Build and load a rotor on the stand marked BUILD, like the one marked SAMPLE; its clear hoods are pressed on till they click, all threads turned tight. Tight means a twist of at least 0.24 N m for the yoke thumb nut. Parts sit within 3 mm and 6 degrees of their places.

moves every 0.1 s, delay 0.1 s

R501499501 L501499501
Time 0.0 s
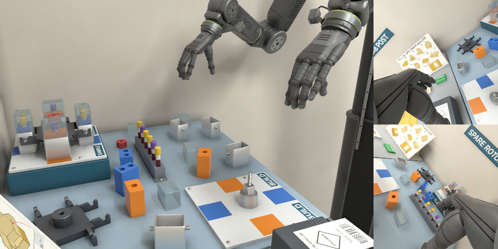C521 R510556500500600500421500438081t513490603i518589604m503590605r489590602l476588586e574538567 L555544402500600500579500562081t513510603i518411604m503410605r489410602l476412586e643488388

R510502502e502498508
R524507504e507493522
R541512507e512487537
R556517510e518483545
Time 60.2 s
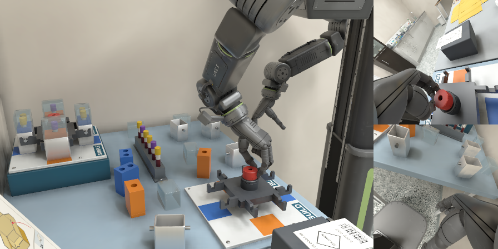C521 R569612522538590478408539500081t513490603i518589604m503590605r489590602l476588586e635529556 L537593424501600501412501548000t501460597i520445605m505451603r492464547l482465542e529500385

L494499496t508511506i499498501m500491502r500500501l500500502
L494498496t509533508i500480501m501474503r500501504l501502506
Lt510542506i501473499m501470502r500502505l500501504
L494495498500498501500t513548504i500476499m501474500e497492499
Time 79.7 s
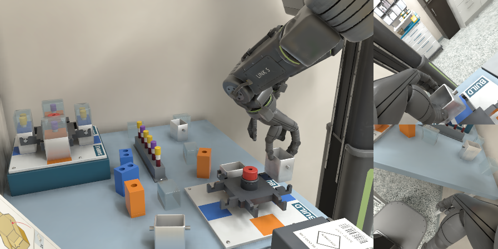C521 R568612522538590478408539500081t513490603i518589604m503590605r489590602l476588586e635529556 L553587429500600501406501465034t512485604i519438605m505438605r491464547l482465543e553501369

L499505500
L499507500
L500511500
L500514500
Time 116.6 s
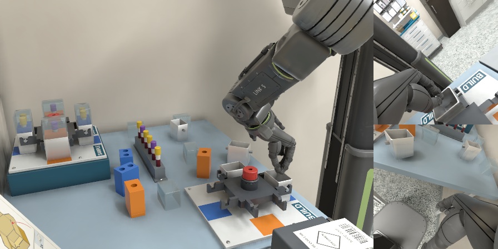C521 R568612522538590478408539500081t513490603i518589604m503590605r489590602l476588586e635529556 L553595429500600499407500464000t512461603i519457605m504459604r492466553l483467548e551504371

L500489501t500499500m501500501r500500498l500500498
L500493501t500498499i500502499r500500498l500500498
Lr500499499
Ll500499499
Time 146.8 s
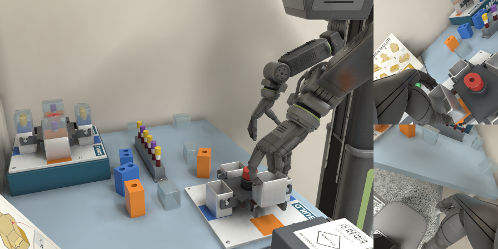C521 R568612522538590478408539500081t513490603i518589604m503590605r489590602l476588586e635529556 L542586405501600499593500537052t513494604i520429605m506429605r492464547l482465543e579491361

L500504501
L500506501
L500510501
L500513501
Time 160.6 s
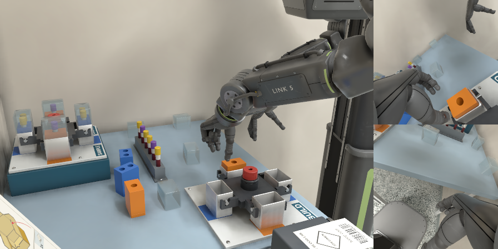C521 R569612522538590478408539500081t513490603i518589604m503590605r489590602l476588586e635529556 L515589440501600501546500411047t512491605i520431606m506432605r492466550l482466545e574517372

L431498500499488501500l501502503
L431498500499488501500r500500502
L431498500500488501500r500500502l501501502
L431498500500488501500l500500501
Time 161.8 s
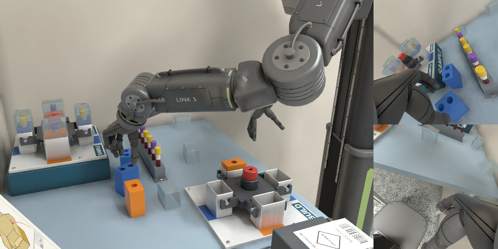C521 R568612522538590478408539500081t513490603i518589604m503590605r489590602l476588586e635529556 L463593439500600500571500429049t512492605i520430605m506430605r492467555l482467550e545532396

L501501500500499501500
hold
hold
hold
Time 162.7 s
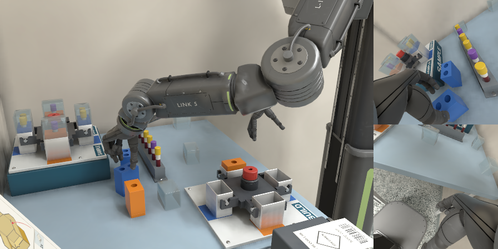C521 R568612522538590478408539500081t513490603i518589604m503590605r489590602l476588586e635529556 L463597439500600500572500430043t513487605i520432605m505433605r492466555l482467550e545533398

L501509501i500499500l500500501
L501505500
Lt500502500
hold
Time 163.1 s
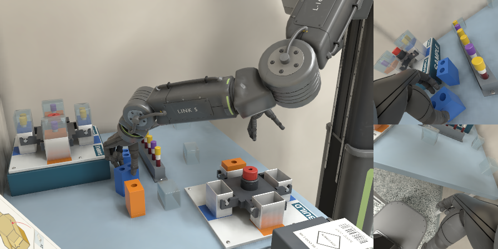C521 R568612522538590478408539500081t513490603i518589604m503590605r489590602l476588586e635529556 L463600439500600500572500430044t513489605i520432605m505432605r492466556l482467550e545534399

hold
Lt500497500i500503500m500503500
Lt500495500i500505500m500505500
Lt500495500i500505500
Lt500495500i500505500m500505500
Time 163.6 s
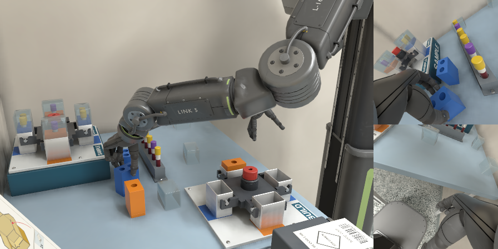C521 R568612522538590478408539500081t513490603i518589604m503590605r489590602l476588586e635529556 L463600439500600500572500430036t513485605i520437605m505436605r492466556l482467550e545534399

Lt500496500i500505500m500505500
Lt500496500i500505500m500505500
Lt499500500i500505500m500505500
Lt500496499i500501499m500501499
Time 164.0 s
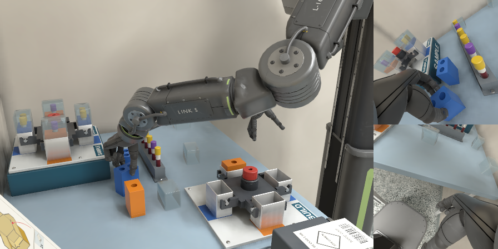C521 R568612522538590478408539500081t513490603i518589604m503590605r489590602l476588586e635529556 L463600439500600500572500430030t513484605i520441606m505441605r492466556l482467550e545534399

Lt501488498i499504499m500503499r500500498l501500498
Lt502481495i499506498m500505497
L501498500500499500500t502481495i499508498m500508497r500500497
L503489500500496500500t501482495i499510498m500509497l501500498
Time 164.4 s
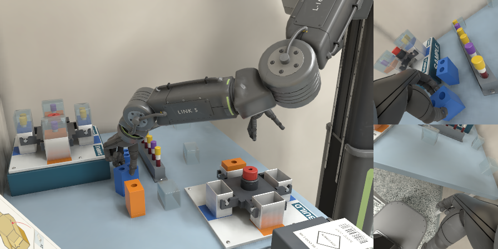C521 R568612522538590478408539500081t513490603i518589604m503590605r489590602l476588586e635529556 L463600439500600500572499431028t513481604i520440605m505440605r492466554l482467549e545534399

L507479498500491500500r500500498
L516472494500485500500r500500498l500500498
L526470490500481500500r500500498l500500498
L535472486500478501500
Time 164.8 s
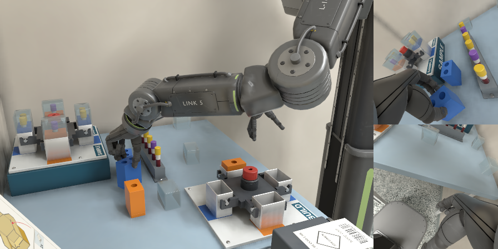C521 R568612522539590478408540500081t513490603i518589604m503590605r489590602l476588586e635529556 L467593437501600500581499441028t513481604i520441605m506440605r492466551l482467546e551533393

L540477484500476500500r500500498l500500498
L543482483501476500500
L543485482501476500500
L544487481500476500500r500499498l500499499
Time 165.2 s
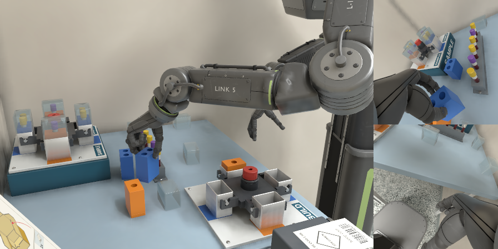C521 R568612522538590478408539500081t513490603i518589604m503590605r489590602l476588586e635529556 L481586432500600500594500465028t513481604i520441605m506440605r492466549l482467544e566532386

L544488481500475500500
L545489481500475500500e549500496
L545489481500476500500
L545490481499476499500
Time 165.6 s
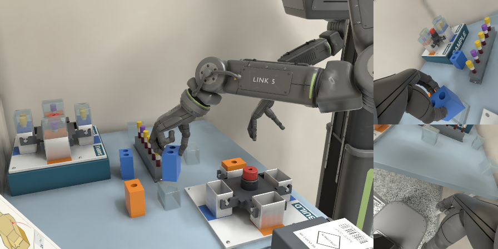C521 R568612522538590478408539500081t513490603i518589604m503590605r489590602l476588586e635529556 L495582425499600501600501493028t513481604i520441605m506440605r492466548l482466544e582532383

L545490481499476499500
L545492481499476499500
L543495482500476499500
L537501484500479499500
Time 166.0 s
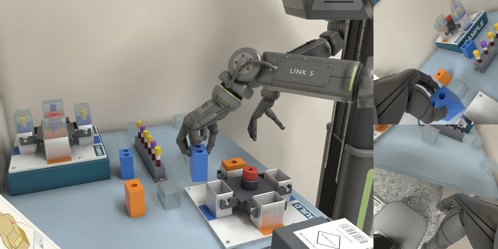C521 R568612522538590478408539500081t513490603i518589604m503590605r489590602l476588586e635529556 L510579419499600501598500520028t513481604i520441605m506440605r492466548l482466544e598530385

L529506488499483499500
L519509493499488499500
L510509497
L503506499500496500500
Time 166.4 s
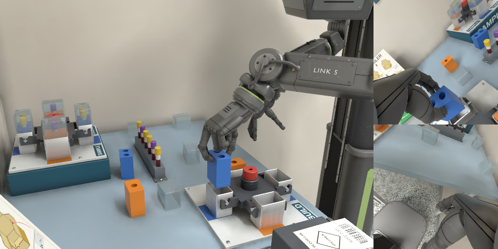C521 R569612522538590478408539500081t513490603i518589604m503590605r489590602l476588586e635529556 L517581416500600500594500535028t513481604i520441605m506440605r492466548l482466544e606530389

hold
hold
Lt503483496r500499499l500499499
hold
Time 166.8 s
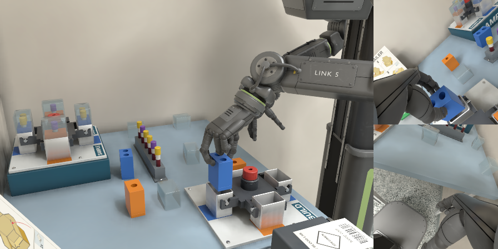C521 R568612522538590478408539500081t513490603i518589604m503590605r489590602l476588586e635529556 L518582416500600500593500537028t513481604i520441605m506441605r492465548l482466543e607531390

hold
L500501501
L500502501501500501500
L501503502t501482495m499508498r499499500
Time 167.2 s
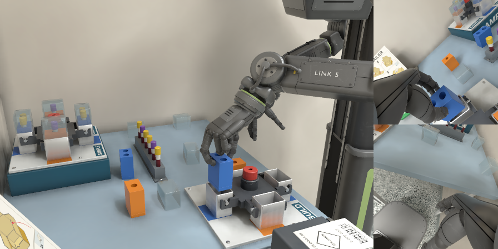C521 R568612522538590478408539500081t513490603i518589604m503590605r489590602l476588586e635529556 L518582416499600501593500537028t514481605i520441605m506441605r492465547l482465543e607531390

L501503501
L500505501501500500500
L500507501
L499512501
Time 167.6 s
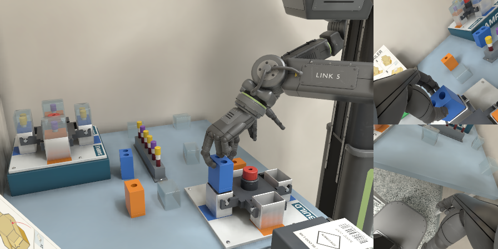C521 R569612522538590478408539500081t513490603i518589604m503590605r489590602l476588586e635529556 L518584416499600502593500537028t514481604i520441605m505441605r491464547l482465543e608531390

L500515500
L500519500
L500521500
L500521500t500482495
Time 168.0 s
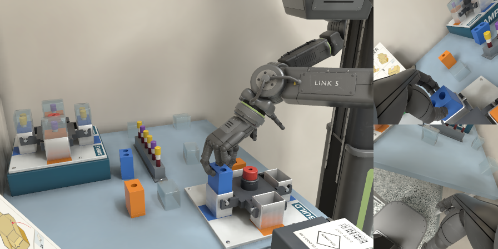C521 R568612522538590478408539500081t513490603i518589604m503590605r489590602l476588586e635529556 L518590416499600502593500537028t514481604i520441605m505441605r491464547l482465543e608533392

L500520501e498504505
L500517501
L500512500
L500507500
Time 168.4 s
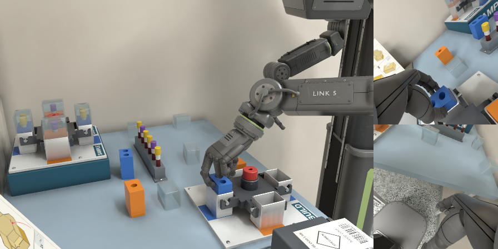C521 R568612522538590478408539500081t513490603i518589604m503590605r489590602l476588586e635529556 L518596416499600502593500537028t513481604i520441605m505441605r491464547l482465543e607534394

hold
hold
L500500501
hold
hold
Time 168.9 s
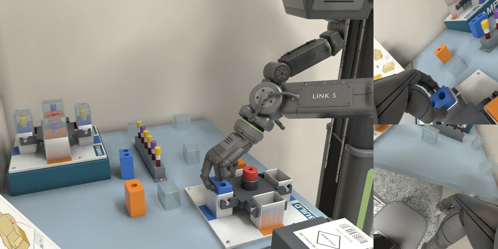C521 R568612522538590478408539500081t513490603i518589604m503590605r489590602l476588586e635529556 L518597416499600502593500537028t513481604i520441605m505441605r491464547l482465543e607534394

hold
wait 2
L499500501
hold
hold
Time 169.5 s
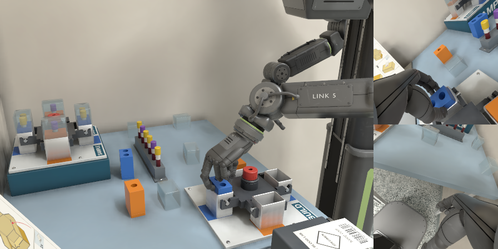C521 R568612522538590478408539500081t513490603i518589604m503590605r489590602l476588586e635529556 L518597416499600502593500537028t513481604i520441605m505441605r491464547l482465543e607534394

hold
Lt501491498i500505499m500504499
Lt500499500i500501500m500501500
L500499501t500501500i500499500m500499500
L500497501500501500500t500501500i500498500m500498500
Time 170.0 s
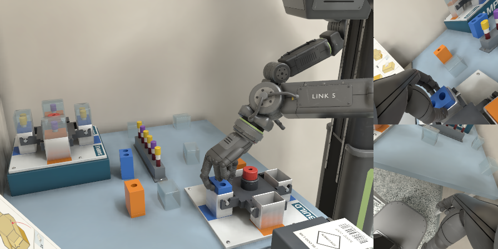C521 R569612522538590478408539500081t513490603i518589604m503590605r489590602l476588586e635529556 L518597416499600502593500537030t513483605i520440605m505440605r491464547l482465543e607534394

L499491501500503500500t500501500i500497500m500497500
L497484500500507500500t500502500i500497500m500497500
L491481500499513500500t500507500i500492500m500492500r500502502l500501503
L484483501499518500500t500512500i500488500m500488500r500502503
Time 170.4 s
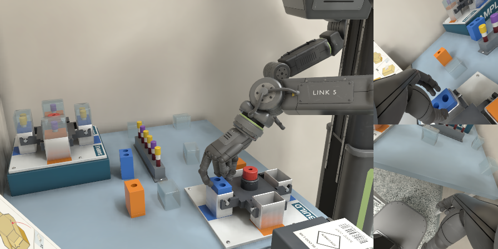C521 R569612522538590478408539500081t513490603i518589604m503590605r489590602l476588586e635529556 L517593416499600502595500530038t513486605i520436606m505436605r491464547l482465543e606532390

L477487501499522500500t500515500i500485500m500485500r500501505l501501505
L474492502500524500500
L472495501500525500500r500500502l500500502
L472496502500525500500r500500502l500500501
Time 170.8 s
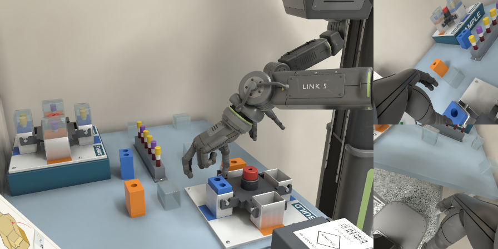C521 R568612522538590478408539500081t513490603i518589604m503590605r489590602l476588586e635529556 L508589416500600501600500501067t513500605i520421606m505421605r491466552l482466548e596526381

L472497502500524500500l500500501
L473498502500524500500r500500502
L473499501500524500500l500500501
L472499501500524500500r500500501
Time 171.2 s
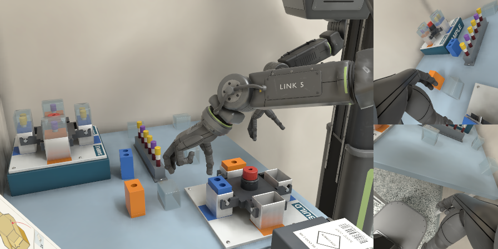C521 R568612522538590478408539500081t513490603i518589604m503590605r489590602l476588586e635529556 L500589417500600501597500476068t513501605i520421606m505421605r491466554l482466549e583521374

L472499501500524500500
L472498501500524500500r500501501
L472498501500524501500
L472498501500524501500
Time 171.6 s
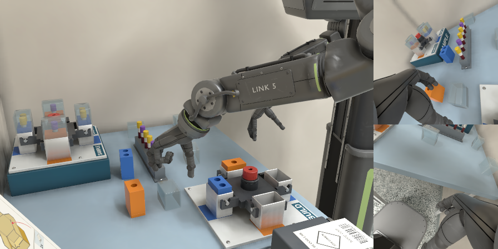C521 R568612522538590478408539500081t513490603i518589604m503590605r489590602l476588586e635529556 L491589417500600500587500450068t513501605i520421606m505421605r491466555l481466549e570516372

L472499501500524501500
L473499502500524500500
L473500502500525500500
L473501503500525500500
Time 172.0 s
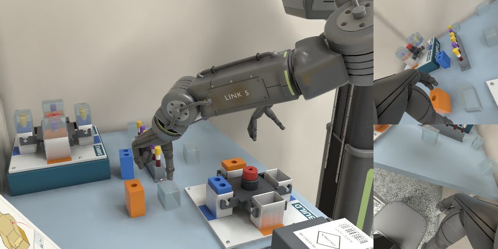C521 R568612522538590478408539500081t513490603i518589604m503590605r489590602l476588586e635529556 L481589417501600500570500429068t513501605i520421606m505421605r491467555l482466549e560517375

L473503503500525501500
L475505503500524501500
L481508503500520501500
L487509503499517501500
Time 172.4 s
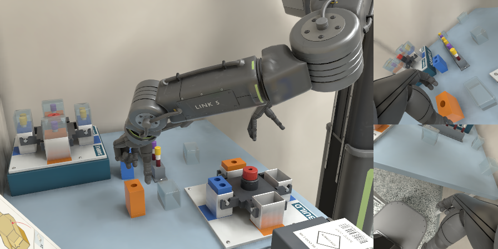C521 R568612522538590478408539500081t513490603i518589604m503590605r489590602l476588586e635529556 L473591418500600500548500412068t513501605i520421606m505421605r491467555l482466549e549521383

L493508502499512501500
L497506501
L500503501500504500500
hold
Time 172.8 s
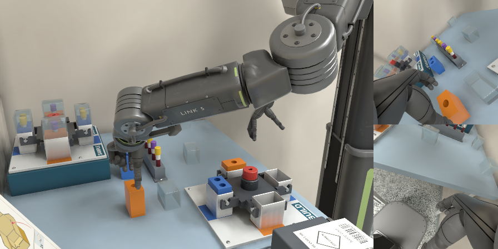C521 R568612522538590478408539500081t513490603i518589604m503590605r489590602l476588586e635529556 L471594418500600500538500408068t513501605i520421606m505421605r491467555l482466549e545523386

hold
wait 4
L501498500
hold
hold
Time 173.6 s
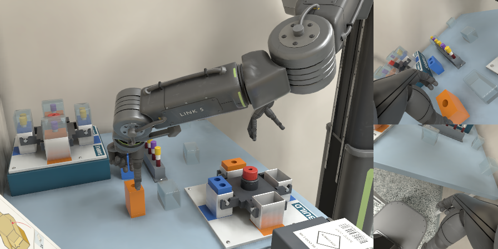C521 R568612522538590478408539500081t513490603i518589604m503590605r489590602l476588586e635529556 L471593418500600500538500407068t513501605i520421606m505421605r491467555l482466549e545523386

hold
L501505502t500498500i500502500m500502500l501501501
L502511502t500496500l501501500
L502515502t500499500i500501500l501501500
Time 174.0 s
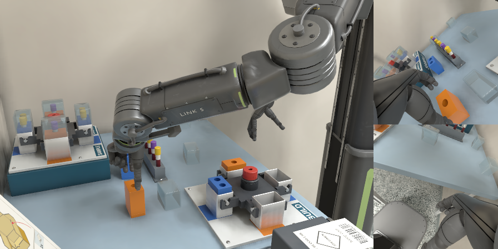C521 R568612522538590478408539500081t513490603i518589604m503590605r489590602l476588586e635529556 L471595418500600500538500407064t513499605i520422606m505422605r491467556l482467550e545524387

L501515501t500495500i500502500m500503500
L501512501t500501500i500501500m500501500
L500509501t500501500
L501505501499500500500t500502500i500499500m500499500
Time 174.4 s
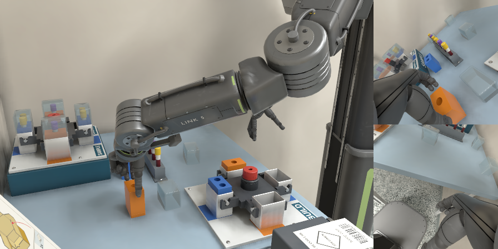C521 R568612522538590478408539500081t513490603i518589604m503590605r489590602l476588586e635529556 L471599418500600500538500407062t513498605i520423605m505424605r491467556l482468550e544526390

hold
hold
hold
Lt500498500i500502500m500503500
Lt500496500i500504500m500505500
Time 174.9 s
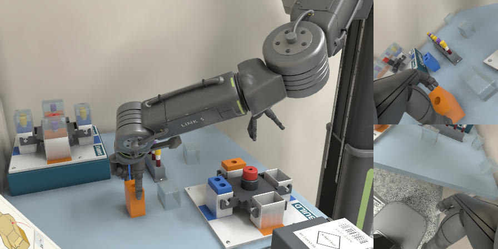C521 R568612522538590478408539500081t513490603i518589604m503590605r489590602l476588586e635529556 L471600418500600499538499407062t513498605i520423606m505424605r491467556l482468550e544526390

Li500504500
Lt500496500i500504500m500505500
Lt500496500i500504500m500505500
Lt500496500i500504500m500505500
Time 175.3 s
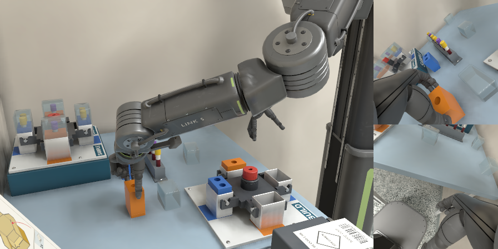C521 R568612522538590478408539500081t513490603i518589604m503590605r489590602l476588586e635529556 L471600418500600499538499407052t513494605i520428605m505430605r491467556l482468550e544526390

Lt500496500i500504500m500505500
Lt500501500i500505500m500501500
Li500505500
Lt500499500i500500499m500501500
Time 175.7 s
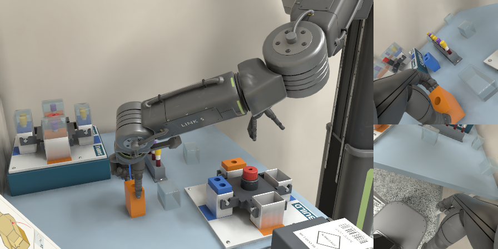C521 R568612522538590478408539500081t513490603i518589604m503590605r489590602l476588586e635529556 L471600418500600499538500407049t513494605i520433606m505432606r491467556l482468550e544526390

Lt500490500i500502500m500505499r500499499
Lt501483498i499505499m500508498r500500497l500500498
L501498500t501480497i499508499m500509497
L501489500500496500500t501482498m500510498l501500498
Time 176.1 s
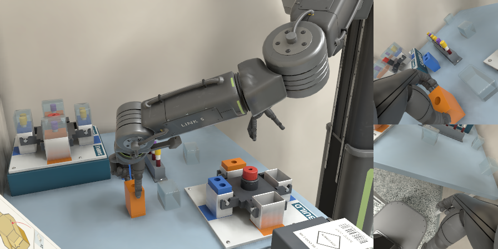C521 R568612522538590478408539500081t513490603i518589604m503590605r489590602l476588586e635529556 L471600418500600499538499407046t513491605i520433605m505433605r491467553l482468548e544526390

L503479500500491500500t501481497i499510499m500511497r500500498l501499498
L509469499500485500500m500511498r500500498
L517465497500481500500r500500498l500500498
L525466496500478500500
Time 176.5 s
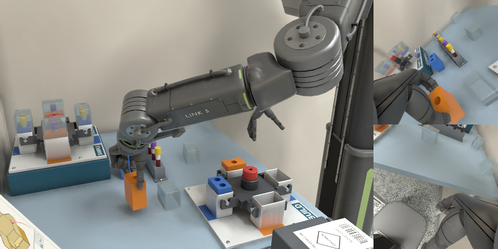C521 R568612522539590478408540500081t513490603i518589604m503590605r489590602l476588586e635529556 L473592418500600499550499414046t513491604i520433605m505433605r492467551l483467546e550522382

L532469495501476500500r500500498l500500498
L537475495501476500500
L541480494501476500500
L542485494501476500500r500499498l500499499
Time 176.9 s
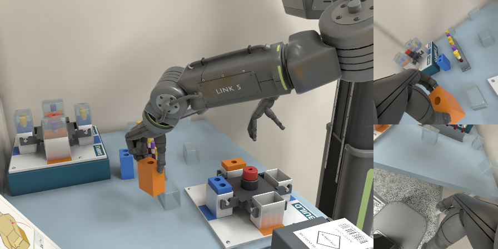C521 R568612522538590478408539500081t513490603i518589604m503590605r489590602l476588586e635529556 L484583415500600499572499431046t513491604i520433605m505433605r492467549l482467544e563512371

L543488494501476500500
L544490495501476500500
L544492495501476500500
L544494494501476500500
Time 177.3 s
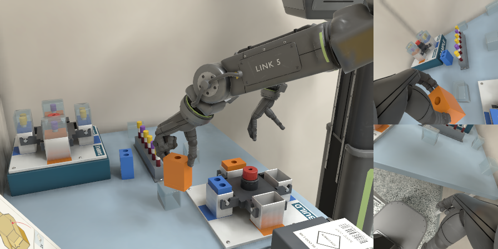C521 R568612522538590478408539500081t513490603i518589604m503590605r489590602l476588586e635529556 L499580413500600499588500453045t513491604i520433605m505434605r492466548l482466543e574502365

L544496493500476500500
L544496493500476500500e515470492
L544497493500475500500e506468493
L544497493500475500500e498466493
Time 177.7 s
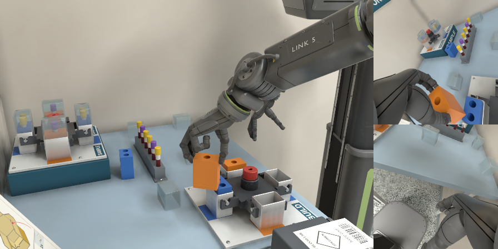C521 R568612522538590478408539500081t513490603i518589604m503590605r489590602l476588586e635529556 L514579410500600499598500479045t513491604i520433605m505434605r492466548l482466543e580492362

L543497494500476500500e486466495
L543497495501476500500e480469497
L543497494501476500500e480477498
L543499493500476500500
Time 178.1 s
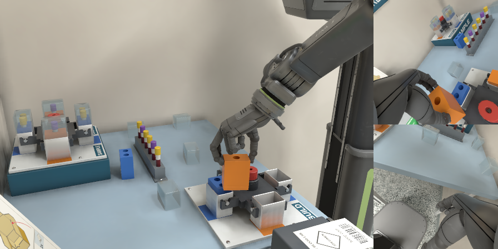C521 R568612522538590478408539500081t513490603i518589604m503590605r489590602l476588586e635529556 L528578408500600500600500507045t513491604i520433605m505434605r492466548l482466543e575482360

L542502492500476500500
L536506493500479500500
L527510495500483499500t500481497i500509499r500499499l500499499
L516510497499489499500
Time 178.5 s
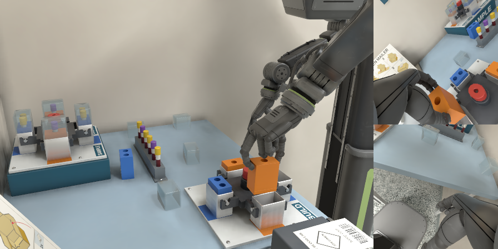C521 R568612522538590478408539500081t513490603i518589604m503590605r489590602l476588586e635529556 L540580405500600501595500531046t513491604i520433605m505434605r492466548l482466543e577483360

L508509499499493499500
L503505500
Lr500499500
hold
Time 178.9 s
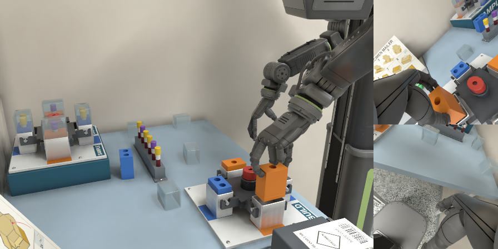C521 R568612522538590478408539500081t513490603i518589604m503590605r489590602l476588586e635529556 L542582405500600500593500536046t513491604i521433605m505433605r492465547l482465543e581487361

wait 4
L499500501
hold
hold
hold
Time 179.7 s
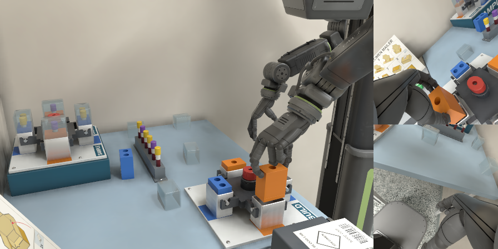C521 R568612522538590478408539500081t513490603i518589604m503590605r489590602l476588586e635529556 L542582405501600500593499536046t513491604i521433605m505433605r492464547l482465543e581487361

L499500502
L498500502500500501500
L499501501
L499502501
L500505501
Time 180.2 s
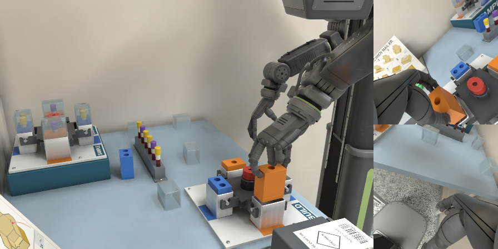C521 R568612522538590478408539500081t513490603i518589604m503590605r489590602l476588586e635529556 L541583405500600500593500536046t513491604i521433605m505433605r492464547l482465543e582488361

L500507501t502481497
L500511501
L500515501
L500519501
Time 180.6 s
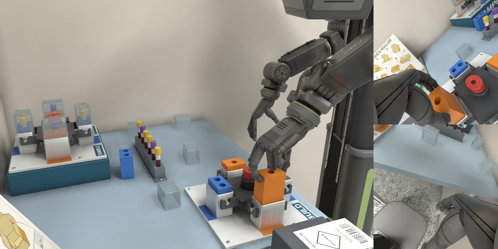C521 R568612522538590478408539500081t513490603i518589604m503590605r489590602l476588586e635529556 L541586405500600500593500537046t513492604i521433605m505434605r492464547l482465543e586492362

L500521501
L500522501
L500521501
L499517501
